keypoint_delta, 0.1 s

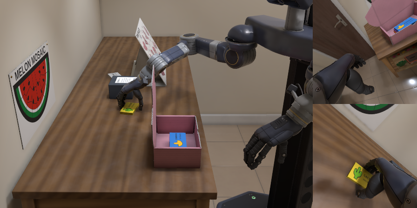R -117 669 1410, -1 100 7, -98 -3 22, 70, tips 15 3 124, 21 88 126, 4 88 125, -12 88 122, -27 89 109. L 292 547 811, -3 100 0, 99 3 12, 76, tips 15 -2 124, 21 -92 126, 4 -93 126, -12 -93 122, -28 -94 107. Base. Camera 1464, 0 42 91, 100 1 0

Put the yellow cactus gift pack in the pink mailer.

R500500500481500504520501496t501519500i500494500m500496500r500498500l500498500 L500500500505500501496500500t500500500i500500500m500500500r500500500l500500500 B500500500
